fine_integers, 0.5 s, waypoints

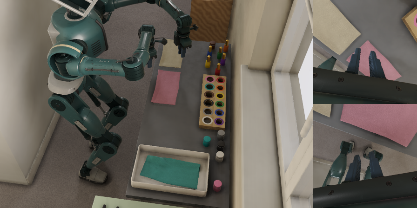R 360 42 128, 0 0 -100, 57 -82 1, 20. L 520 155 127, -1 1 -100, 57 -82 -1, 20. Base. Camera 642 -1345 1399, -11 66 -75, 99 17 0
35988,4241,12834,29925,9391,40,1996,51990,15501,12729,-29905,-9382,52,2032,0,0,0

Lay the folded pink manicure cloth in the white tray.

36638,1532,12690,28974,12024,50,2996,50417,15218,12480,-28958,-11995,54,3032,0,0,0
